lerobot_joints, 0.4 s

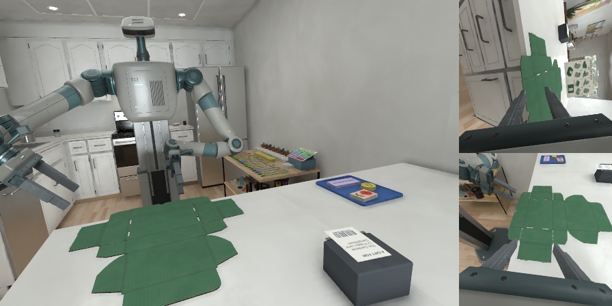R joints 51 46 -47 76 101 -87 -66, 640 -285 1080, -9 65 -76, 99 -4 -14, 95. L joints 21 27 -82 126 -35 -92 -12, 473 62 984, 87 -2 -50, 50 -1 87, 50. Torso joints 929. Base. Camera 1424 -58 1325, -92 33 -22, 35 93 -6
{"right_j1.pos": 51.1, "right_j2.pos": 45.7, "right_j3.pos": -46.7, "right_j4.pos": 75.6, "right_j5.pos": 101.2, "right_j6.pos": -86.9, "right_j7.pos": -65.8, "right_grip.pos": 74, "left_j1.pos": 20.9, "left_j2.pos": 26.6, "left_j3.pos": -81.8, "left_j4.pos": 126.3, "left_j5.pos": -35.2, "left_j6.pos": -92.3, "left_j7.pos": -12.2, "left_grip.pos": 39, "t1.pos": 928.9, "forward.pos": 0.0, "left.pos": 0.0, "turn_left.pos": 0.0}

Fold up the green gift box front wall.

{"right_j1.pos": 51.3, "right_j2.pos": 45.6, "right_j3.pos": -46.8, "right_j4.pos": 75.5, "right_j5.pos": 101.1, "right_j6.pos": -87.0, "right_j7.pos": -65.7, "right_grip.pos": 74, "left_j1.pos": 19.8, "left_j2.pos": 18.4, "left_j3.pos": -87.1, "left_j4.pos": 105.9, "left_j5.pos": -55.3, "left_j6.pos": -84.8, "left_j7.pos": 0.1, "left_grip.pos": 39, "t1.pos": 928.5, "forward.pos": -0.1, "left.pos": -0.1, "turn_left.pos": 0.0}
